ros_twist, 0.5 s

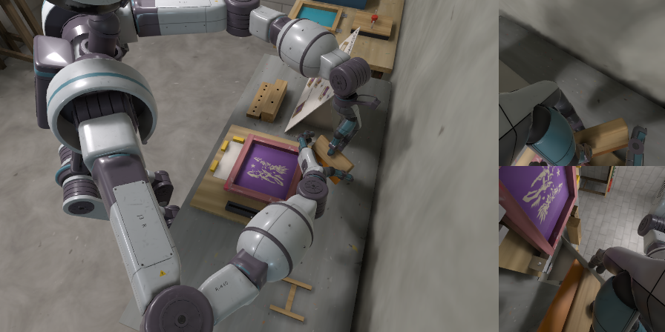R 654 -343 164, 91 20 -35, -21 98 1, 119, tips 21 -37 138, 30 151 138, 6 152 139. L 670 -336 179, -53 -32 -78, -75 -25 61, 6, tips 21 -39 153, 24 -75 155, 9 -56 79. Base. Camera 184 -818 997, 21 53 -82, 93 -37 0

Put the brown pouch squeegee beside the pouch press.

right_twist: {linear: {x: -0.020, y: -0.004, z: 0.008}, angular: {x: 0.00, y: 0.00, z: 0.00}}
right_gripper: {position: 0.119}
right_thumb: {thumb_x: 0.000, thumb_y: 0.000, thumb_z: 0.000}
right_index: {index_x: 0.000, index_y: 0.000, index_z: 0.000}
right_middle: {middle_x: 0.000, middle_y: 0.000, middle_z: 0.000}
left_twist: {linear: {x: 0.005, y: 0.000, z: 0.005}, angular: {x: 0.00, y: 0.00, z: -0.02}}
left_gripper: {position: 0.000}
left_thumb: {thumb_x: 0.000, thumb_y: 0.000, thumb_z: 0.000}
left_index: {index_x: 0.000, index_y: 0.000, index_z: 0.000}
left_middle: {middle_x: 0.000, middle_y: 0.000, middle_z: 0.000}
cmd_vel: {linear: {x: 0.000, y: 0.000}, angular: {z: 0.000}}
